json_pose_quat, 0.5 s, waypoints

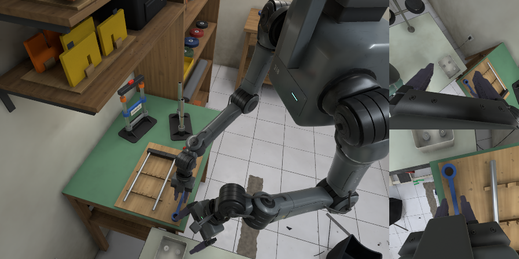R 396 12 53, 11 24 -96, 90 -43 -1, 32. L 410 269 313, 54 1 -84, 31 -93 19, 94. Base. Camera 473 563 1088, -14 -67 -73, -99 15 5
{"right": {"position": [0.396, 0.012, 0.053], "rotation": [0.073, -0.838, -0.529, -0.111], "gripper": 0.032}, "left": {"position": [0.410, 0.269, 0.313], "rotation": [0.050, 0.943, 0.181, 0.276], "gripper": 0.094}, "base": [0.000, 0.000, 0.000]}

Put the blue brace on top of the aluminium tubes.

{"right": {"position": [0.399, 0.018, 0.027], "rotation": [0.073, -0.838, -0.529, -0.112]}}
